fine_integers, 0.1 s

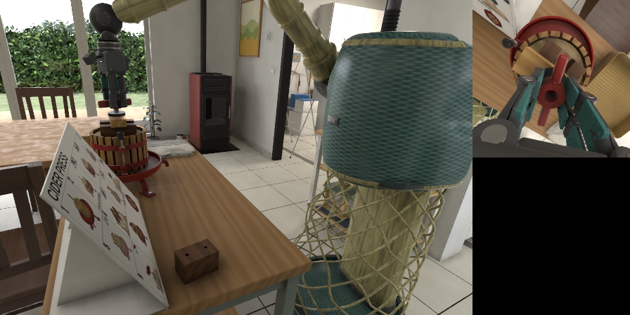R 912 -140 1091, 0 1 -100, 51 -86 -1, 31. Camera 783 795 1239, -27 -90 -35, -96 27 4
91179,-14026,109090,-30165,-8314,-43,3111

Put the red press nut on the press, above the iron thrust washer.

91202,-13955,109159,-30529,-6856,-49,0
